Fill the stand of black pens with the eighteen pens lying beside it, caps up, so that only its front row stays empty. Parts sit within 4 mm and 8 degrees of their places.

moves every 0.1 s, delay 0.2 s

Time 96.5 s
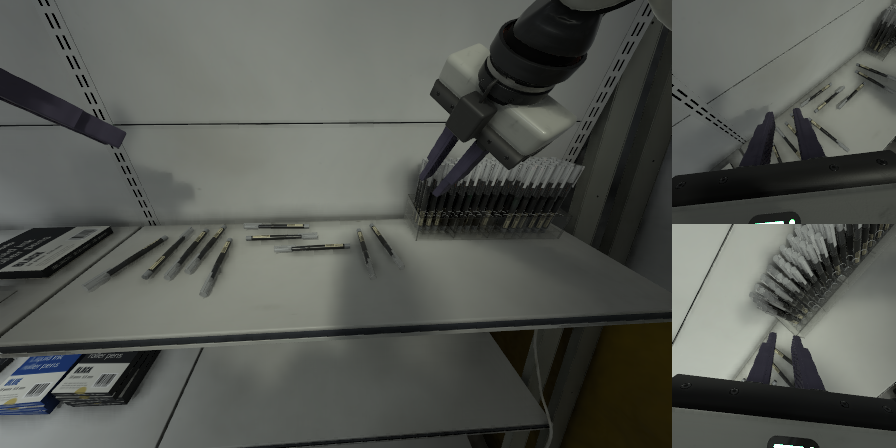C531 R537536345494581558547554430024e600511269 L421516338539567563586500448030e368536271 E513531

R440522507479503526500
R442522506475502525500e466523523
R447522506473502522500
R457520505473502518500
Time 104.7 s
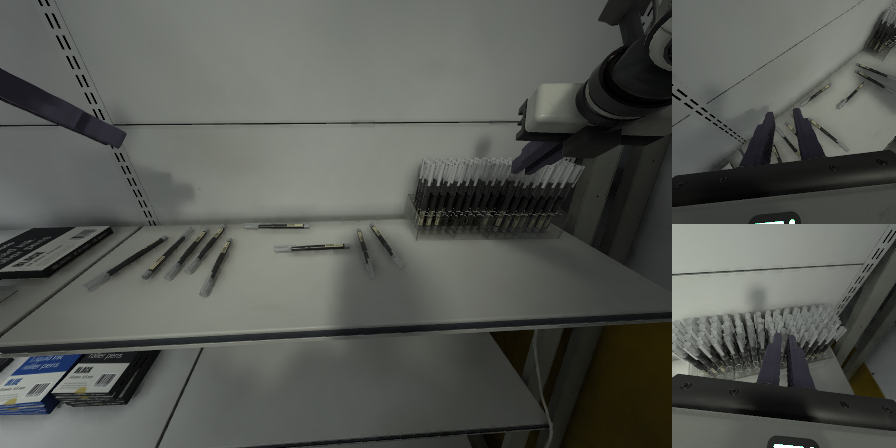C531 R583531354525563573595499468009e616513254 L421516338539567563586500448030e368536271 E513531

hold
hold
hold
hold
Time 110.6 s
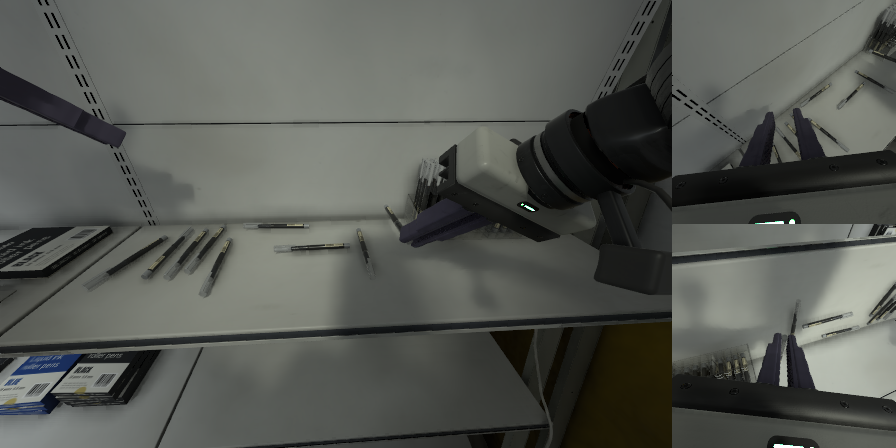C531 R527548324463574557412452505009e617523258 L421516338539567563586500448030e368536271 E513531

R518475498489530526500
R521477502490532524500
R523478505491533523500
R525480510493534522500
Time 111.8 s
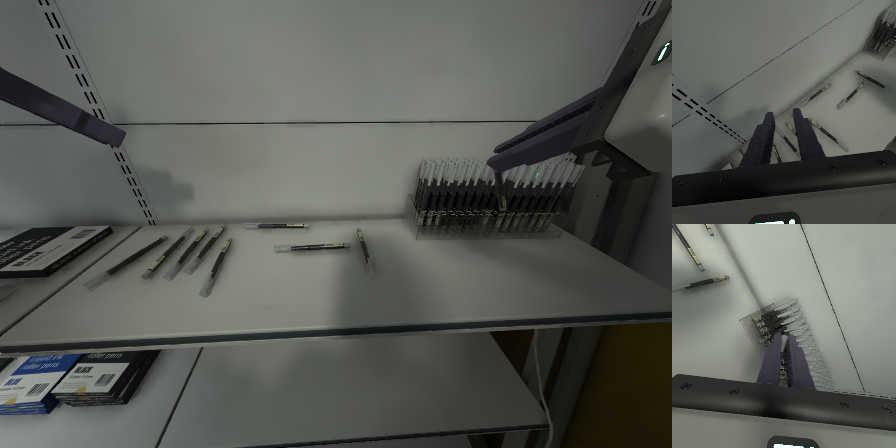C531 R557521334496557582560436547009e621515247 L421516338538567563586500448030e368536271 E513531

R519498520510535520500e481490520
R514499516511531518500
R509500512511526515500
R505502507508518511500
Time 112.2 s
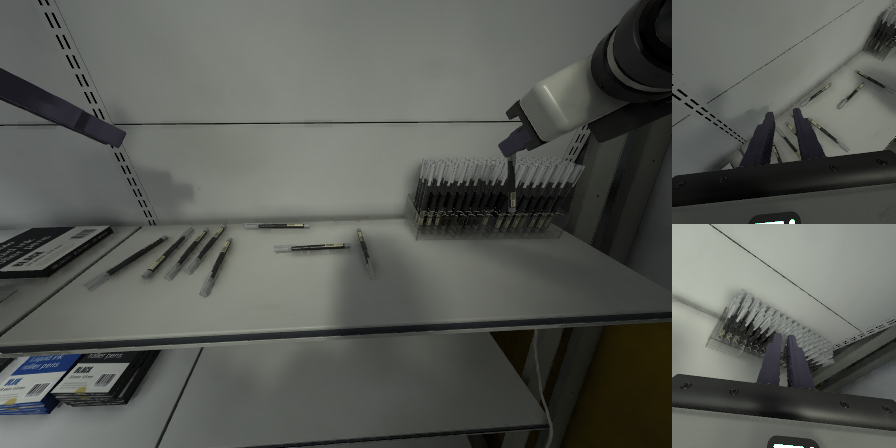C531 R567520344525551582590457499009e613511256 L421516338538567563586500448030e368536271 E513531

R503501504505511507500
R501500501502505503500
hold
hold
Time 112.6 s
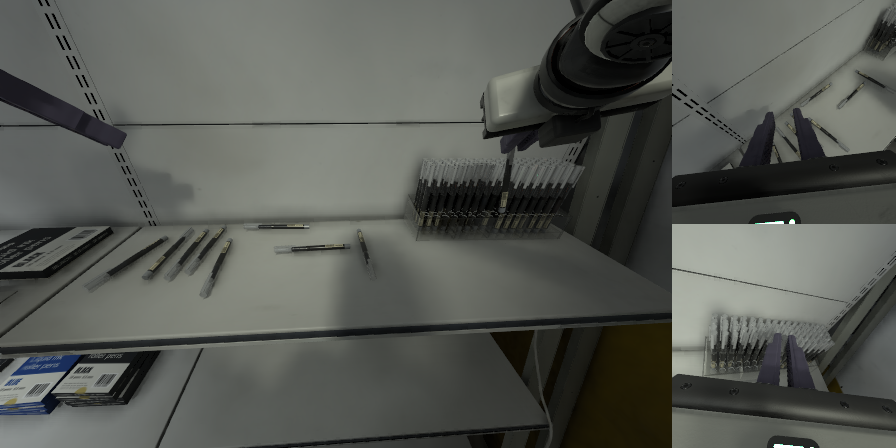C531 R570520347541547578591475468009e607510262 L421516338538567563586500448030e368537271 E513531

R500500500
R501501502
R501502509499500500500
R502504515498500501500
R501505511
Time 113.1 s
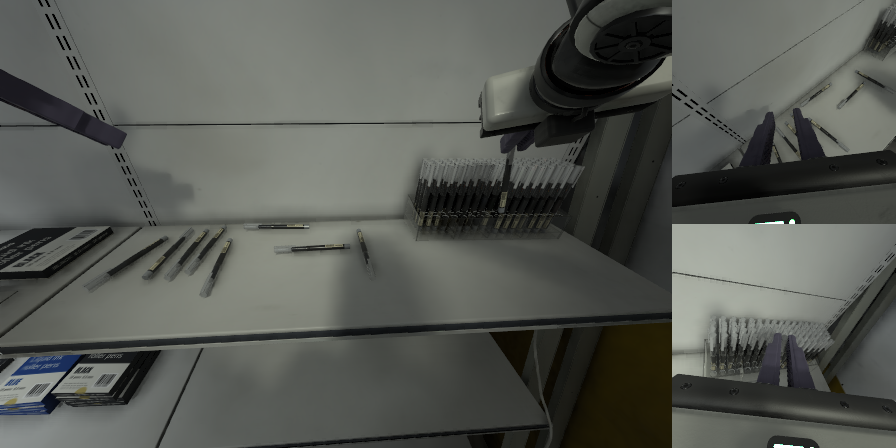C531 R570520348541547578591475467009e606510263 L421516338539567563586500448030e368537271 E513531

R501505504
R499504500
R498503499
R499501500499500503500
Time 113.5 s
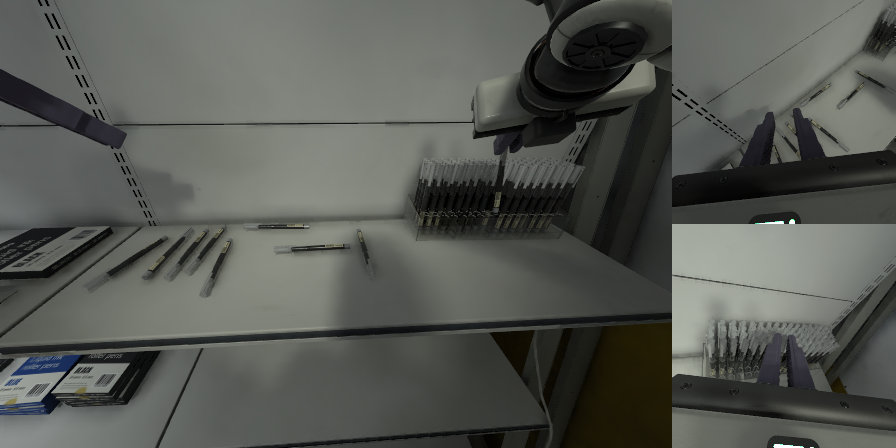C531 R570522352541549577591475467009e605511265 L421516338539567563586500448030e368537271 E513531

R503500501498500506500
R511500503497500511500
R518501505495500516500
R519504506495500517500e513507490
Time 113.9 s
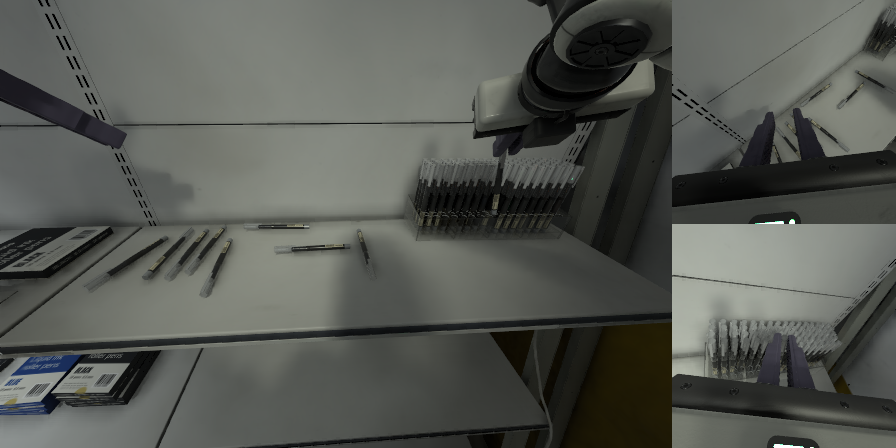C531 R570522352539551576592479467009e606512264 L421516338539567563586500448030e368537271 E513531

R516508504497500514500
R508512501499500507500
R502515500
R500515500
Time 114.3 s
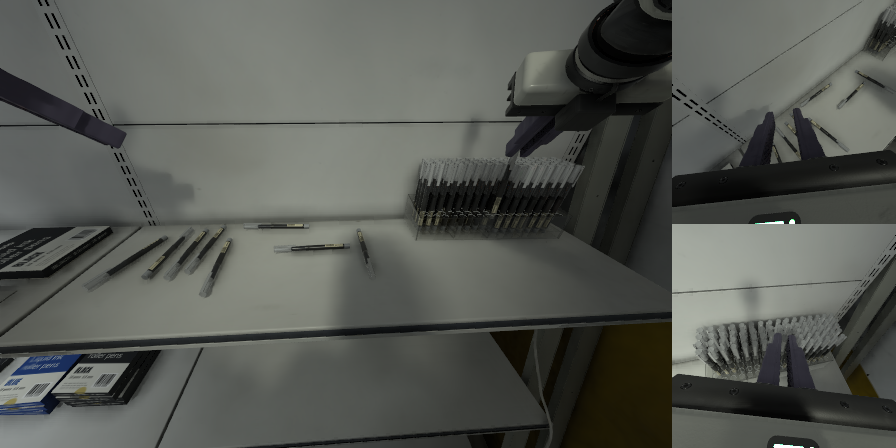C531 R578524354526564573595498468009e611515261 L421516338539567563586500448030e368536271 E513531

R500514500
R500508500
R500508500498500501500
hold
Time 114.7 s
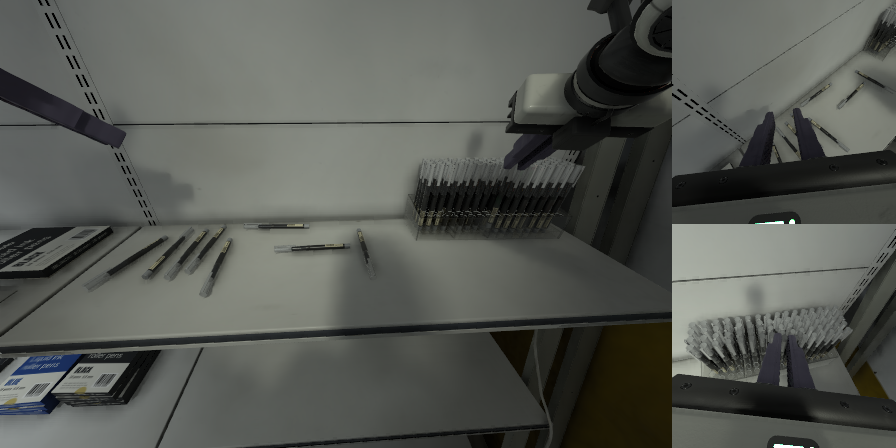C531 R579529354525563573595499468009e614518260 L421516338539567563586500448030e368536271 E513531

hold
R501505501497500502500
R502502501496500502500
R503502502
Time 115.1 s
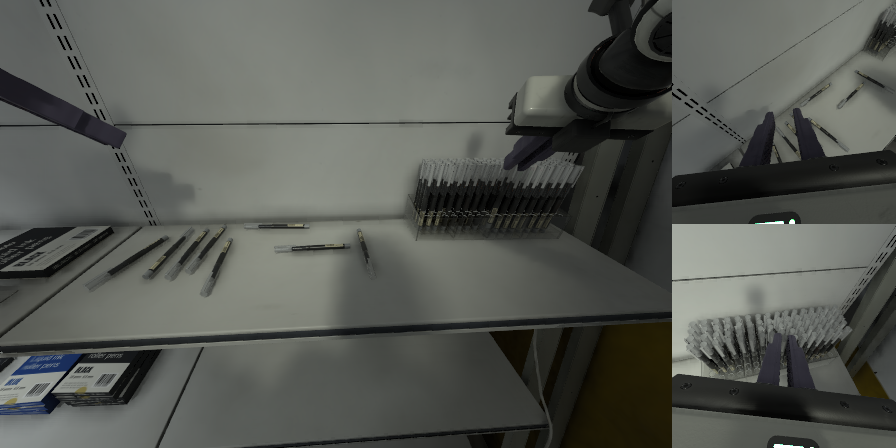C531 R579529354525563573595500468009e614518260 L421516338539567563586500448030e368536271 E513531

R504502503
R503502503
R501502504
R499502503
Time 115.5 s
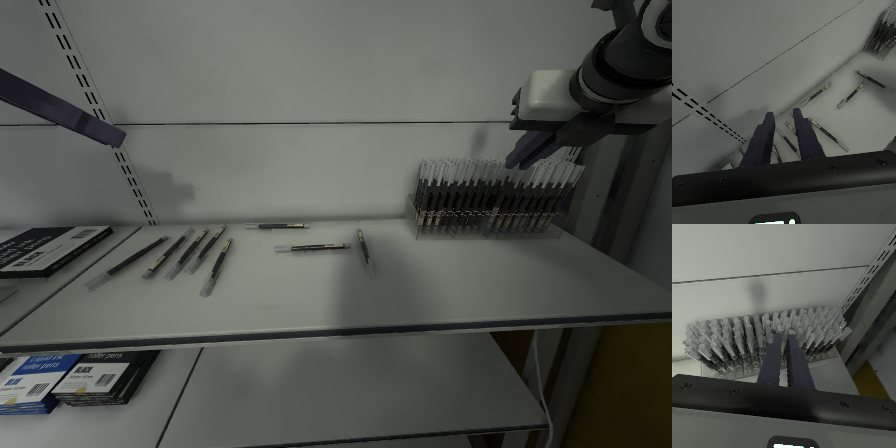C531 R580529354524566572595500468009e613518260 L421516338539567563586500448030e368536271 E513531

R497502501
R497502499
R498502497
R498503497501500500500
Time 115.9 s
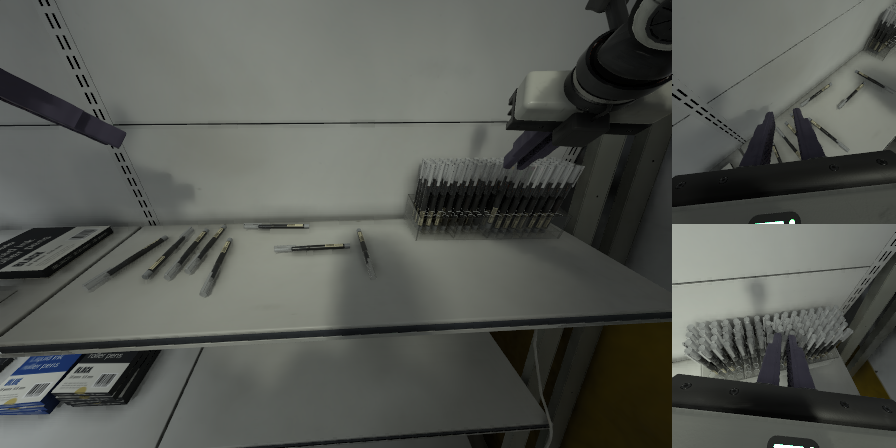C531 R579529355524566571595500468009e613518261 L421516338539567563586500448030e368536271 E513531

R499505498
R499504499501499500500
hold
R500499500500500500500
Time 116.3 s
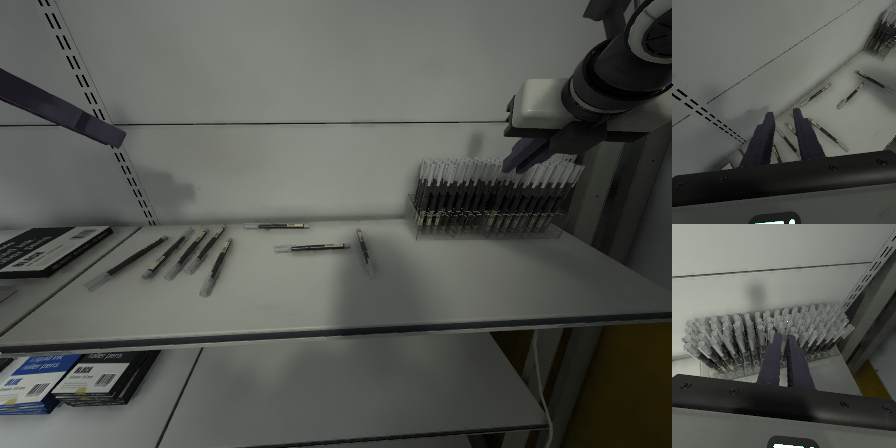C531 R579531354525565572595500468009e613519261 L421516338539567563586500448030e368536271 E513531

hold
hold
R500500500500500500510
R500500500500500500507
hold
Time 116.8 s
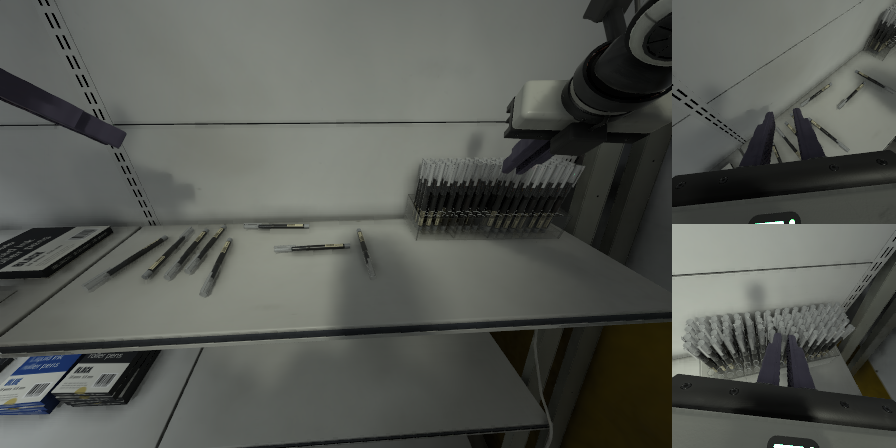C531 R579531354525565572595499468009e614519260 L421516338539567563586500448030e368536271 E513531

hold
R500500500
hold
hold
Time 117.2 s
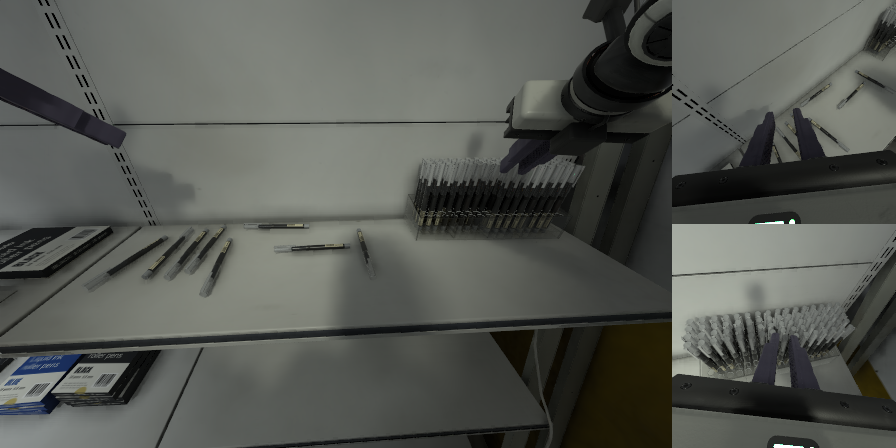C531 R579531354525565572595499468016e613519260 L421516338539567563586500448030e368536271 E513531

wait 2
R497493492
R494487485501498499500
R486485482503486494500
R478488482505473488508e518504478
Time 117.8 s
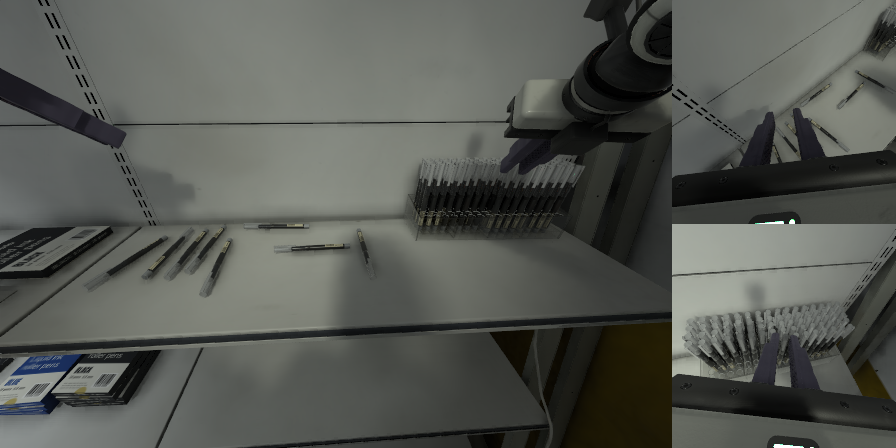C531 R578530353525565572595499468016e613518260 L421516338539567563586500448030e368536271 E513531

R472495484506467483500e520509476
R467501487506464480500e517512479
R465506489506464478500
R465509488505465478500
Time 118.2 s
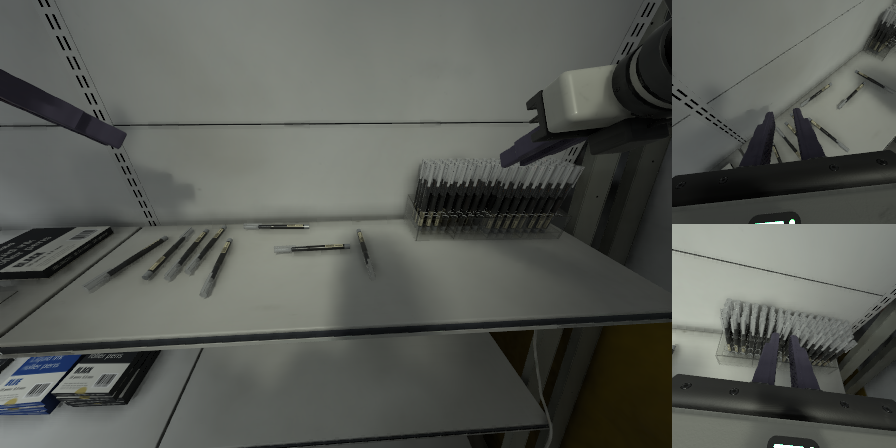C531 R569525345508556582599484501016e620520252 L421516338539567563586500448030e368537271 E513531

R465511487504466477500
R465513487504466475500
R466515488503466474500
R467516488502467474500
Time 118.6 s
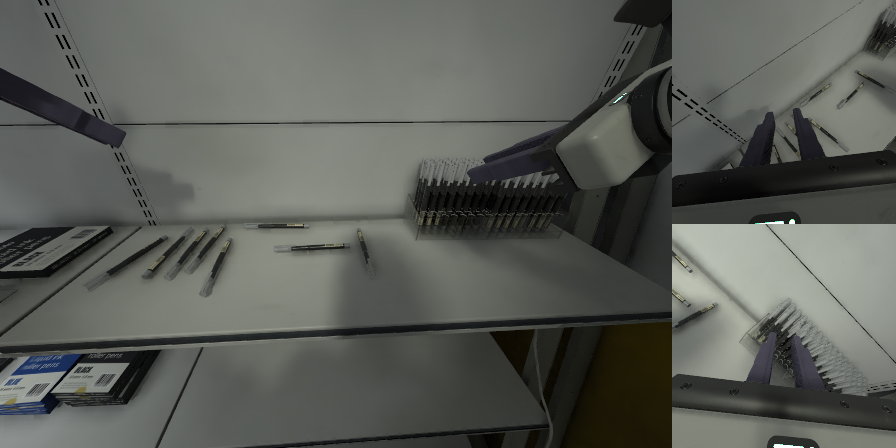C531 R554528340482552584574451546024e624525247 L421516338539567563586500448030e368536271 E513531

R468517487501467473500e492494512
R470518486500467473500
R471519486499468473500
R472520487498468473500
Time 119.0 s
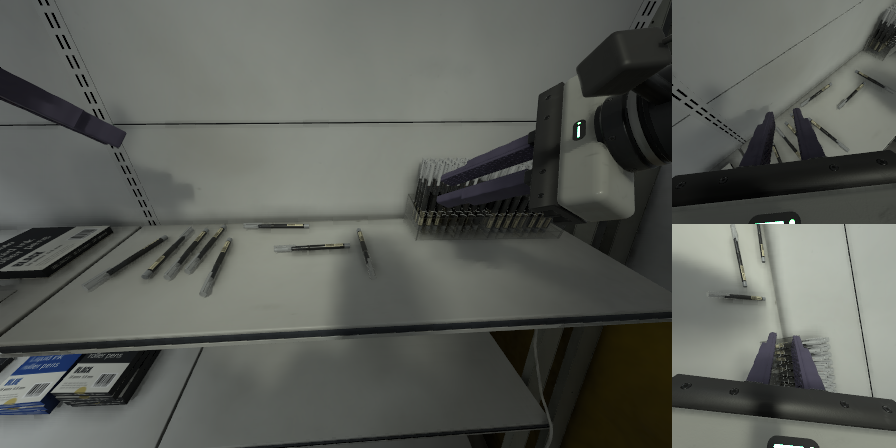C531 R539536334464560571519430569024e622525250 L421516338539567563586500448030e368536271 E513531

R474520487497467473500
R475521486497467473500
R477521486496467473500
R479520487495467474500e462484527
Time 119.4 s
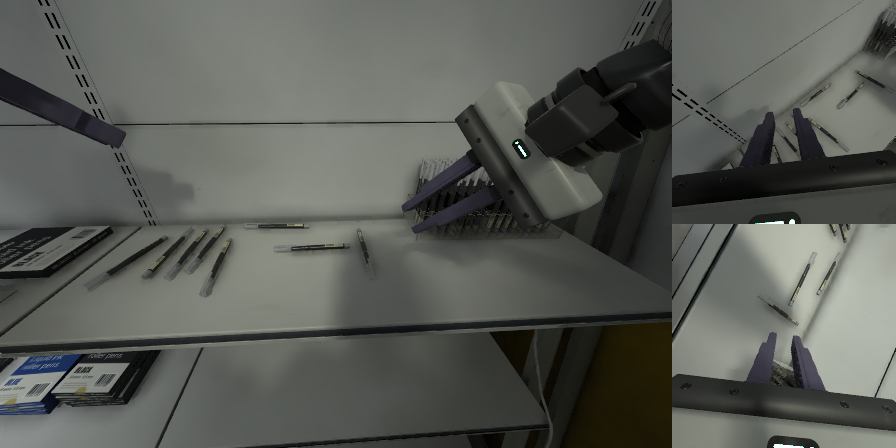C531 R527544328462578550457437565024e614521261 L421516338538567563586500448030e368536271 E513531

R482519488494467474500
R485518489493467475500
R489516491492470478500
R493513493493474482500
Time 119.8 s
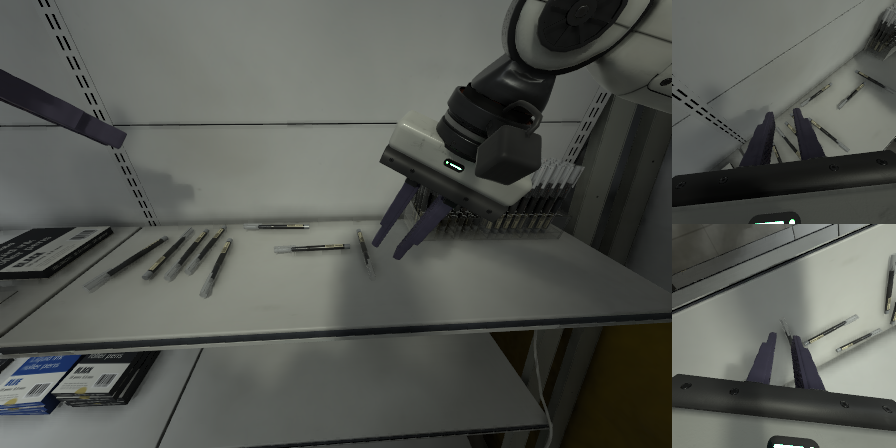C531 R518553322477594527411469533024e597515273 L421516338538567563586500448030e368537271 E513531

R497509496495481488500
R499504498497489493500
R500502499499495497500
R500500500500499499500
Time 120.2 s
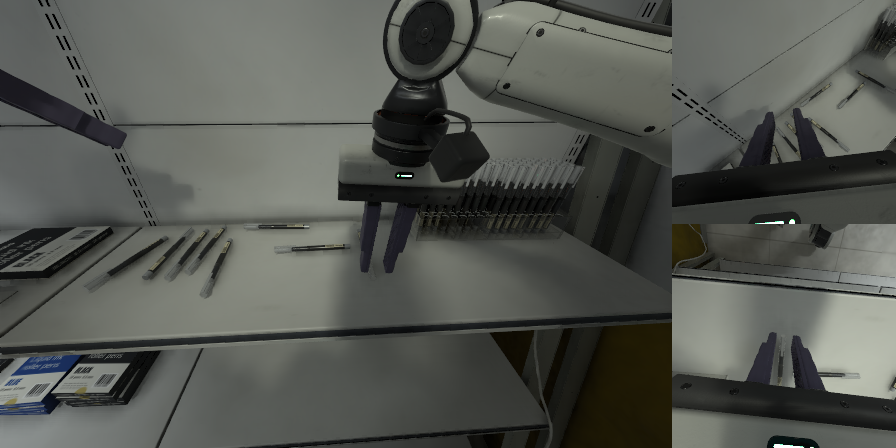C531 R514559319497599511400497497024e582514281 L421516338538567563586500448030e368537271 E513531

hold
R500500500
R500502500
R501508501
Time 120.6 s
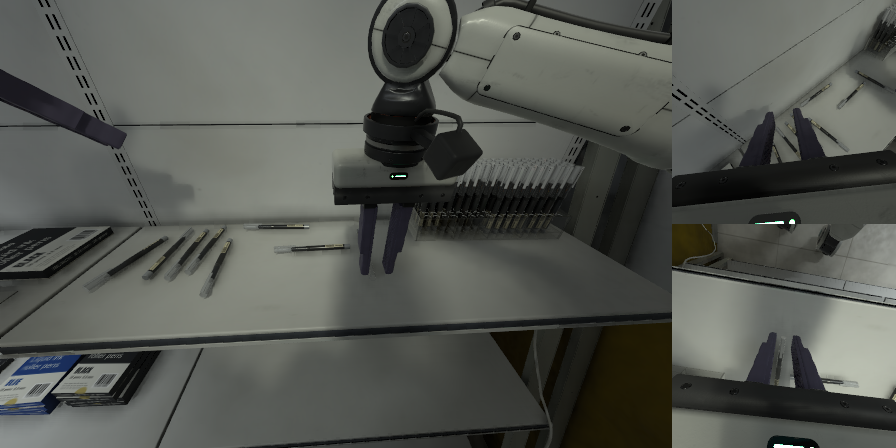C531 R514559319499599510400500493024e580513281 L421516338539567563586500448030e368537271 E513531

R501514501500499500500
R500516501e504504500
R500514500e503503500
R500509500
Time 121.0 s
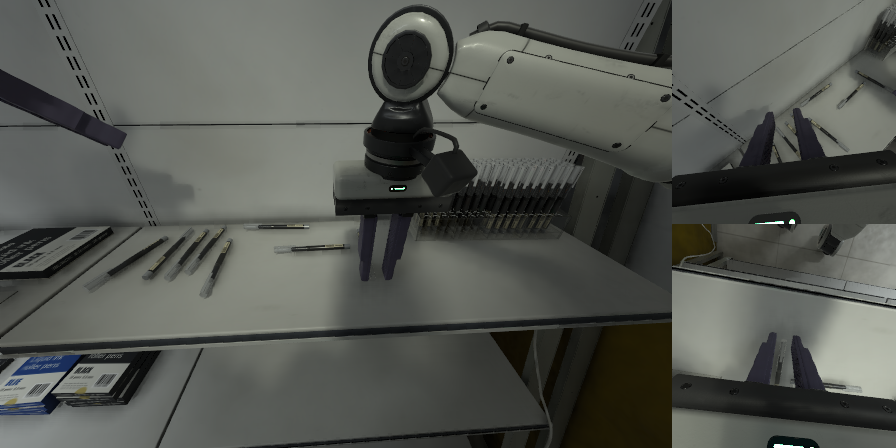C531 R514564319499599510400500492024e581515282 L421516338539567563586500448030e368537270 E513531

R500506500
R500503500
hold
R500501500500500500476
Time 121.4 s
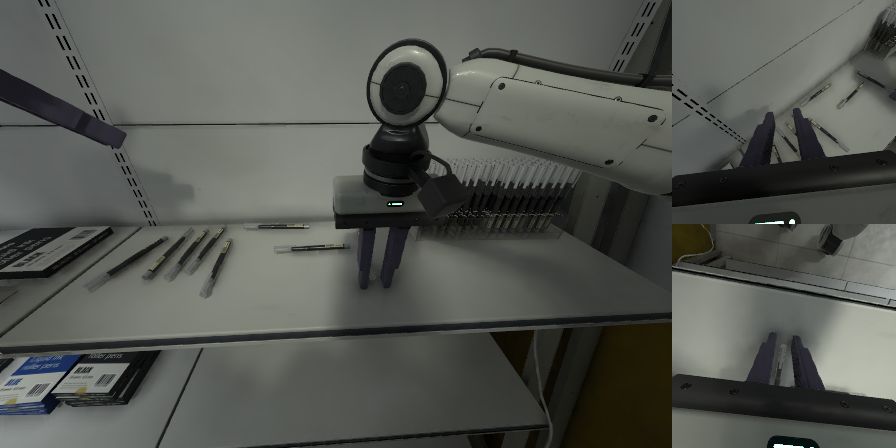C531 R514567319499599510400500492024e582516282 L421516338539567563586500448030e368537271 E513531

hold
hold
hold
hold
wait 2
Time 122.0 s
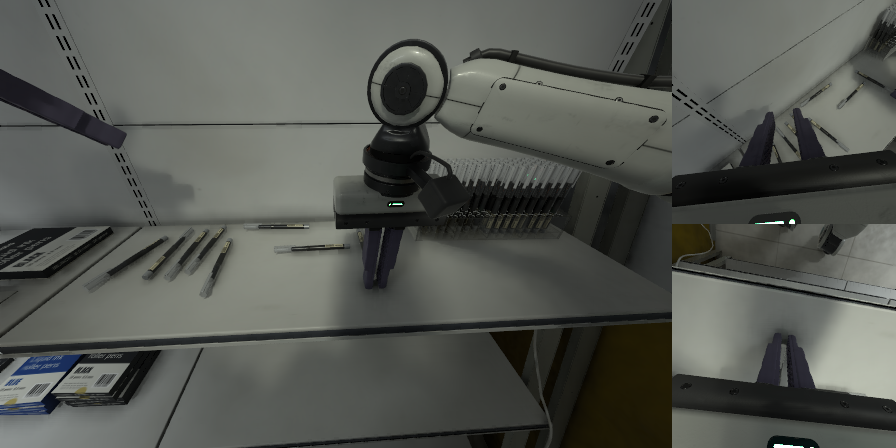C531 R514567319499599510400500492010e582517282 L421516338539567563586500448030e368537271 E513531

hold
R499492500500502501500
R500482500501506504500
R503473498501516512500
R507468497501527519500
R515464498501532524500e543500477
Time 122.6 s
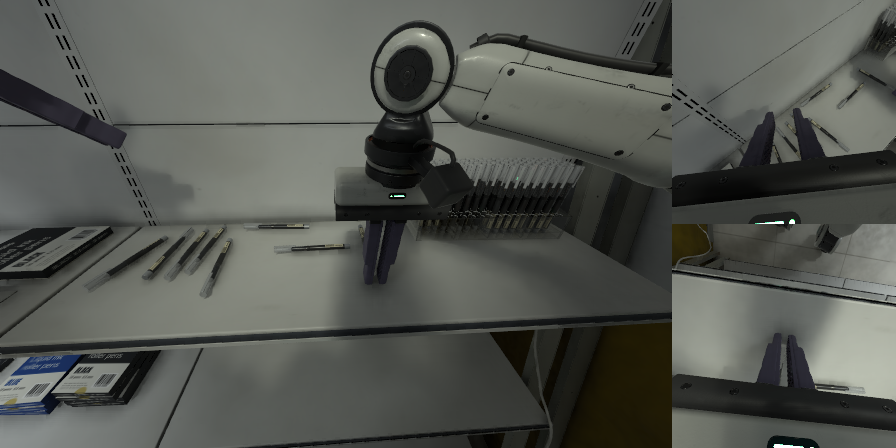C531 R514564319497599511400497497010e583515281 L421516338539567563586500448030e368536271 E513531

R520463499500532526500e548503471
R526465501498531527500e548510468
R530467505496530527500e544514467
R533468510495529528500e539516466
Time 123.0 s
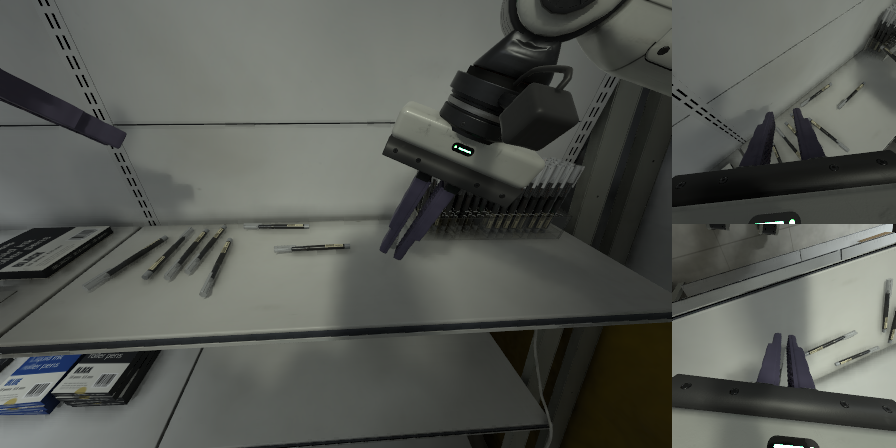C531 R520548318470593520415465539010e600515271 L421516338539567563586499448030e368537271 E513531

R535470513494528528500
R537472517493528527500
R539474520492528527500
R540477524491527526500
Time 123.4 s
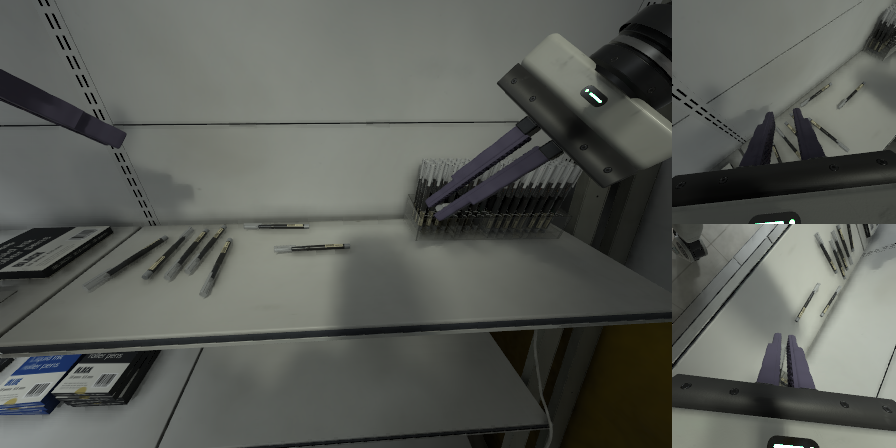C531 R534534322445577533461442571010e618522257 L421516338539567563586500448030e368536271 E513531

R541479527490527526500
R541482531488527525500e508504485
R540486533487527524500
R536490532487524521500
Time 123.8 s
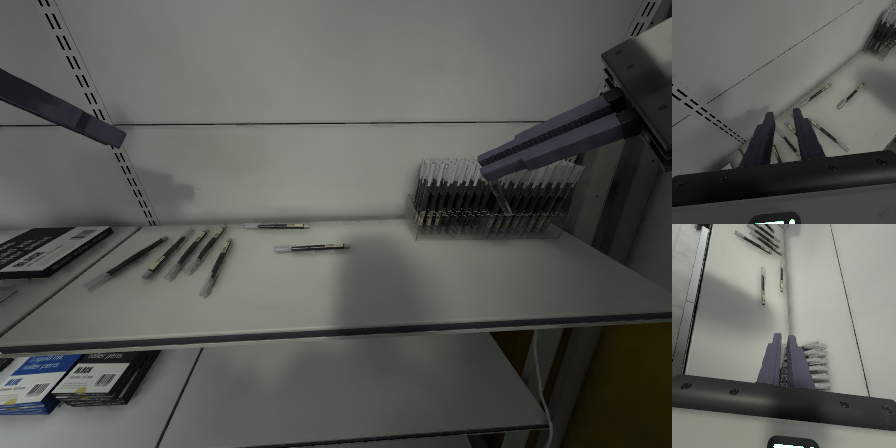C531 R552523332435558549518449584010e626529246 L421516338539567563586500448030e368536271 E513531

R529495528488521517500
R518498521491515511500
R509499513495510506500
R504500506498505503500
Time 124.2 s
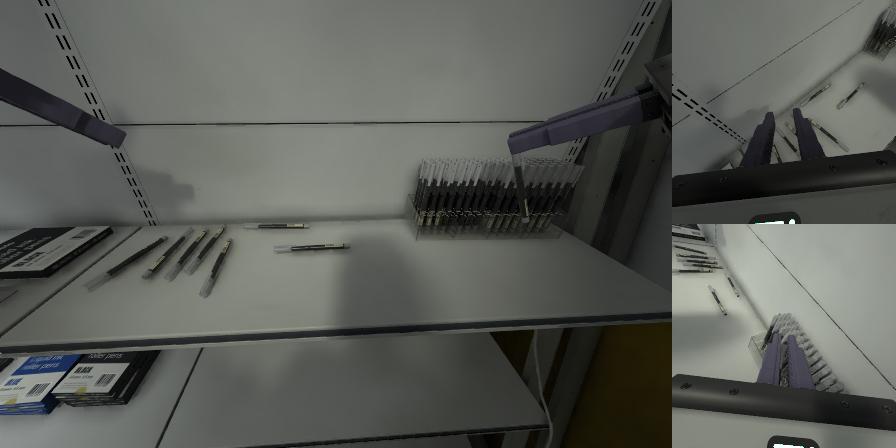C531 R568519346438549562560479577010e626529245 L421516338539567563586500448030e368536271 E513531

hold
hold
hold
R493497498507498502500
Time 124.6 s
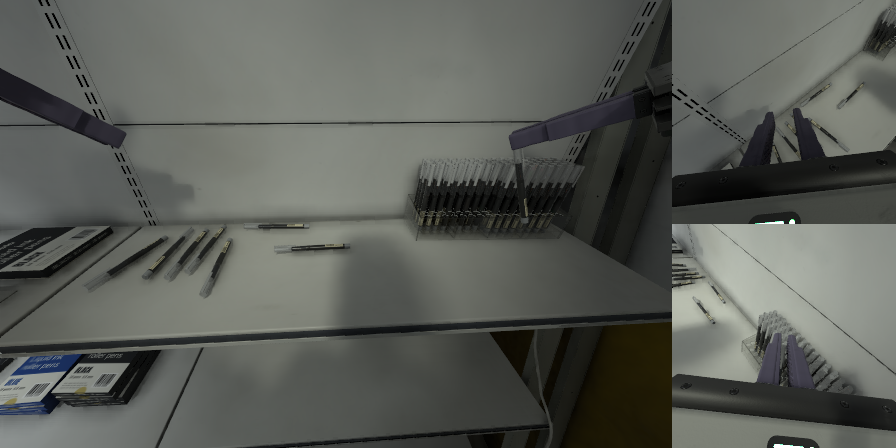C531 R570519349441548565568486572010e626529245 L421516338539567563586500448030e368536271 E513531

R486494497514496504500
R485494497517495505500
R487496499516495505500
R493500508511497504500e502511498
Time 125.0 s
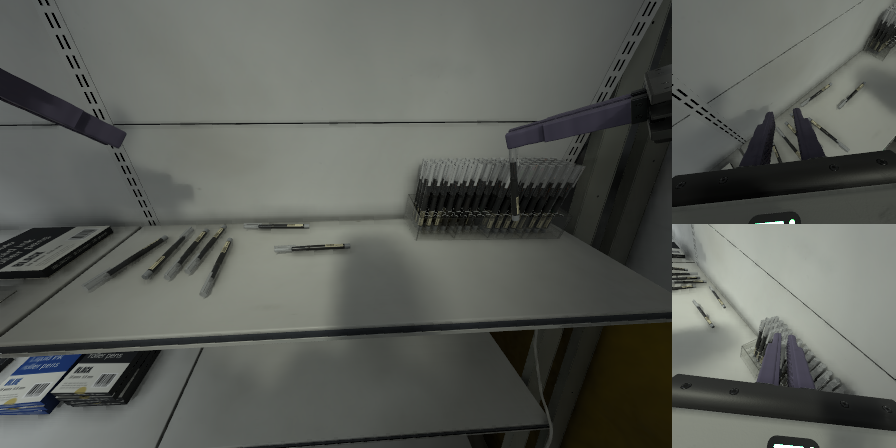C531 R567517349438539568567480572010e628532243 L421516338539567563586500448030e368536271 E513531

R499503516
R501505512
R500505504
R499504499
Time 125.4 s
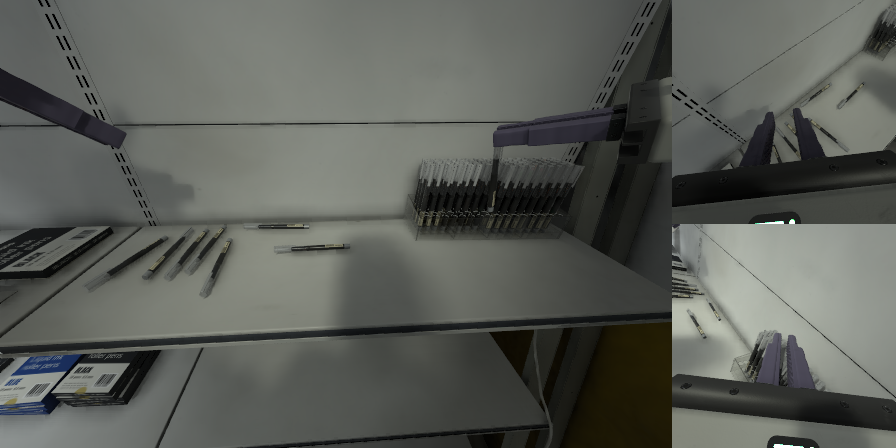C531 R564517352433525570565472571010e629537242 L421516338539567563586500448030e368536271 E513531

R498503499
R500501500499500503500
R504500502498500506500
R513499504496500511500
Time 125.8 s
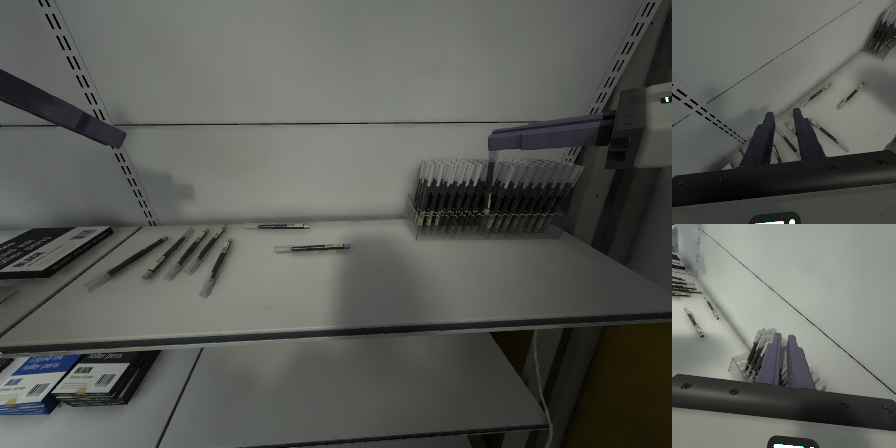C531 R564519353434525571565472571010e629538242 L421516338539567563586500448030e368537271 E513531

R521500506495500516500
R524505506496500517500
R523509504497500516500
R514512502498500510500
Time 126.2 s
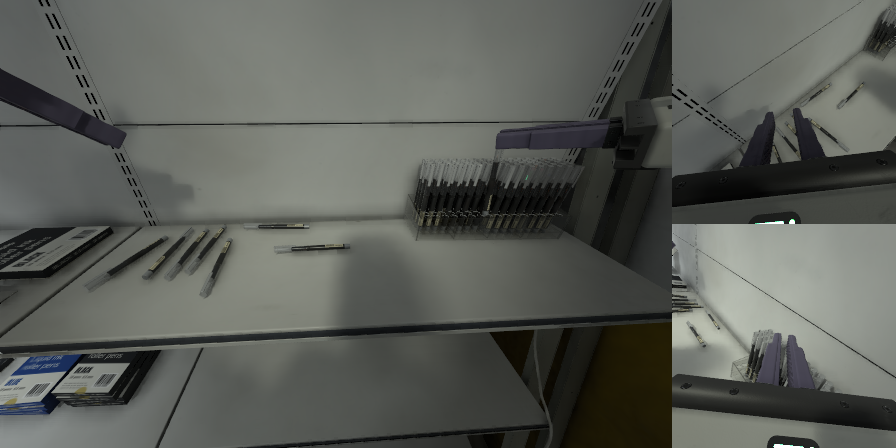C531 R569519354430518569568487572010e629541242 L421516338539567563586500448030e368537271 E513531

R505514501
R500513500
R500510500
R500506500
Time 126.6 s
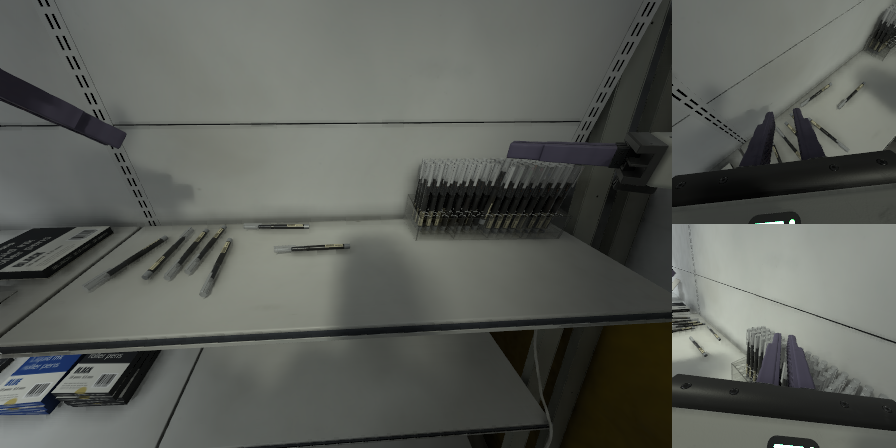C531 R575524355428509569569500572010e629548240 L421516338539567563586500448030e368537271 E513531

hold
hold
hold
R501500500500500500510
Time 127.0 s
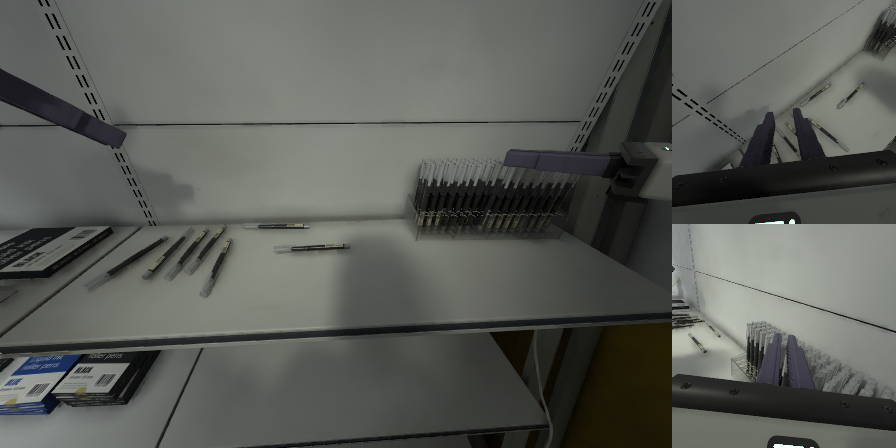C531 R575527355428509569569500572010e630549239 L421516338539567563586500448030e368537271 E513531

R501500500500500500507e501496498
hold
hold
hold
hold
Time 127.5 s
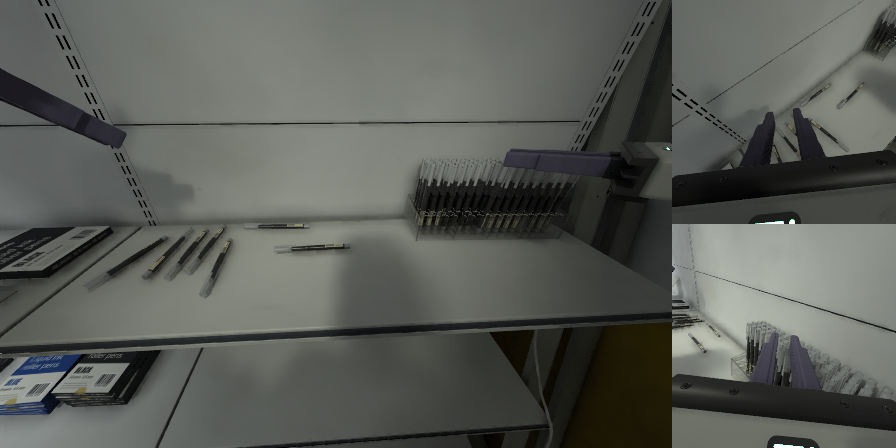C531 R575527355428509569569500572019e630548239 L421516338539567563586500448030e368536271 E513531

hold
hold
R507498493 L500501500496496497494
R516497484499501499500 L500502499491490494500
R529495472495505497500 L502503498485484491500
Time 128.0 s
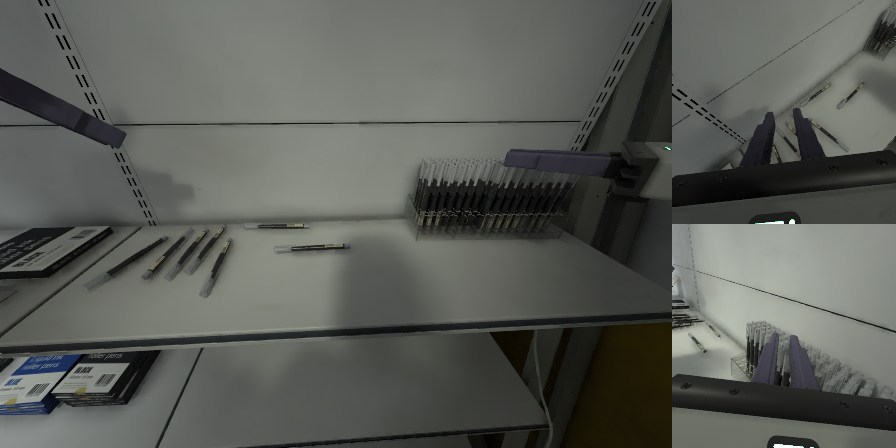C531 R576527355428509569569500572017e630548239 L421516338538567563586499449030e368536271 E513531

R539493461490511494513 L504505497480479488500
R541491453487515491500 L509509496477475485500e511488517
R538491449485516490500 L514513495475472484500e508487510
R533490446484518491500 L520517494474472483500e506490507
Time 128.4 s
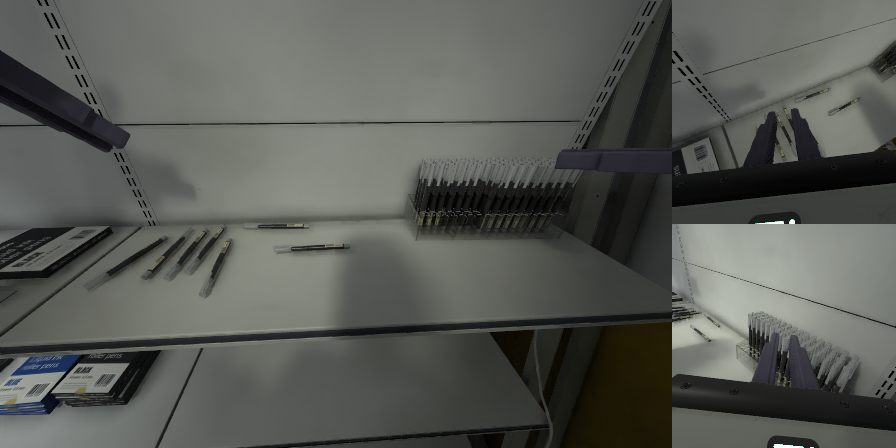C531 R589524341438521575577502563017e633544226 L422518337534576555594475477024e372534278 E513531

R529491444484519491500 L526521495474472483500e506494508
R527491442484520492500 L531524495474473484500
R527491443483520493500 L536526496475474484500
R526493449484518494500 L540528498475475484500
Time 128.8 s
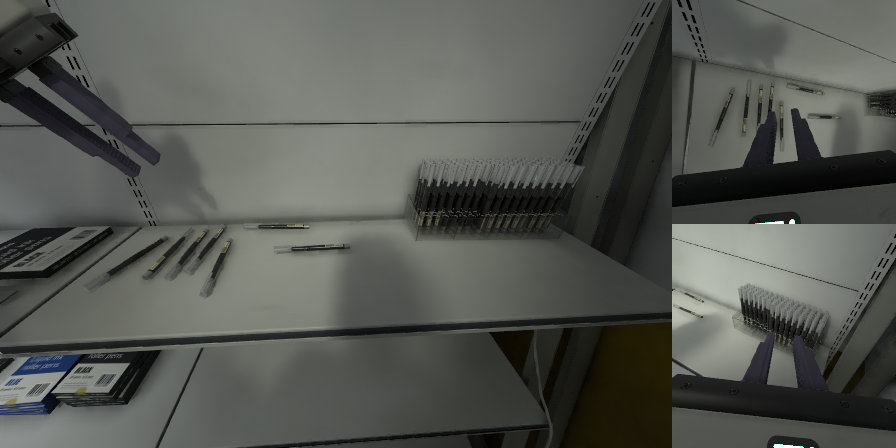C531 R604520317465546582592502539030e634539207 L432526335535586537583453531024e375530282 E513531

R524494457487516495500 L542529499476475485500
R517496470490511497500 L542529501477475485500
R510498482493506499500 L542529503477475485500
R504499493 L542529506476475485500
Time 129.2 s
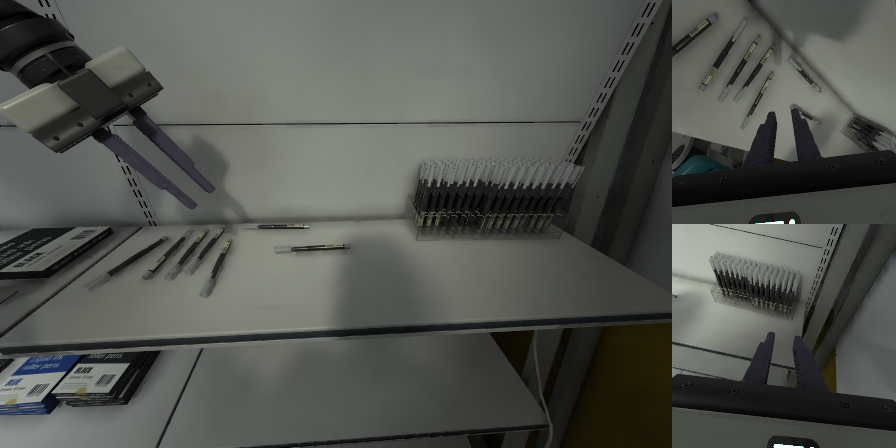C531 R615517296490563577599500512030e634537204 L450539334544588519552458575024e378532287 E513531

L540528509476476486500
R500500500499500499500 L533525509479478487500
L524522509482480489500
R499500500500500500500 L514517506487486492500e497506497
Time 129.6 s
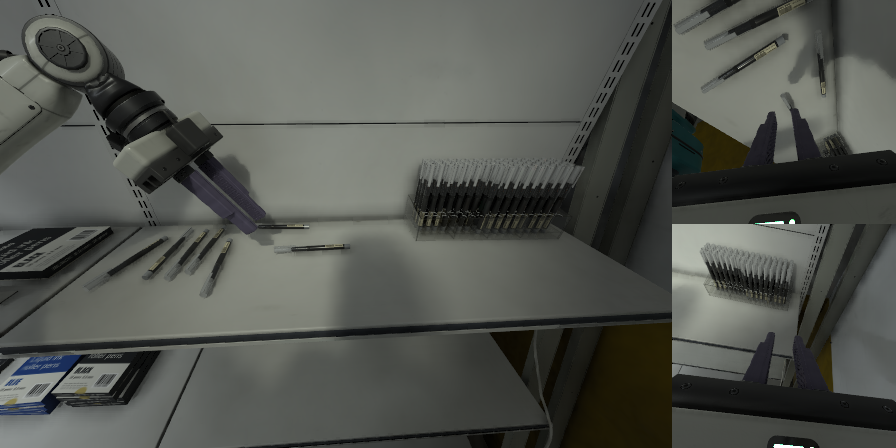C531 R617516293493567574600500509030e634536206 L467551337557582507513483598024e381536291 E513531

L506510504493491495500
L502504502497496497500
L500502500499499499500
hold
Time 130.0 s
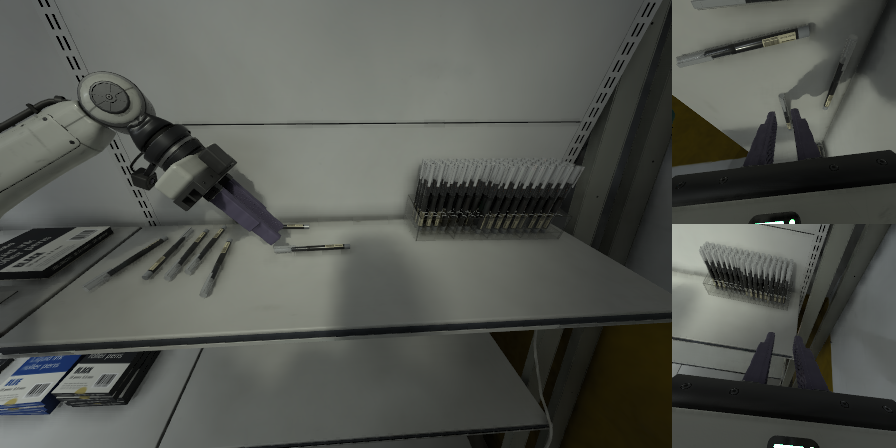C531 R617516293494567574600500509030e634535206 L473558339564577505493500600024e380539291 E513531

hold
L498506500501499500500
L496513501501498500500
L497515501
